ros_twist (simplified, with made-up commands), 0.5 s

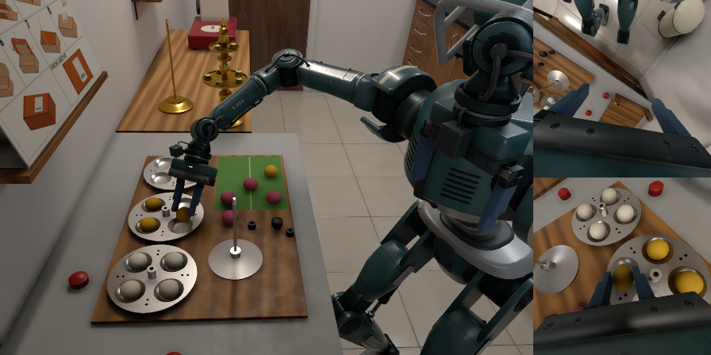R 564 -341 61, 47 48 -74, 71 -71 0, 36. L 309 170 391, 0 0 -100, 0 100 0, 110. Base. Camera 740 453 729, -37 -72 -58, -90 44 3

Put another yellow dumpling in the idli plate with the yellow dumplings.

right_twist: {linear: {x: 0.023, y: 0.017, z: -0.038}, angular: {x: 0.00, y: 0.00, z: 0.00}}
right_gripper: {position: 0.035}
left_twist: {linear: {x: 0.000, y: 0.000, z: 0.000}, angular: {x: 0.00, y: 0.00, z: 0.00}}
left_gripper: {position: 0.110}
cmd_vel: {linear: {x: 0.000, y: 0.000}, angular: {z: 0.000}}
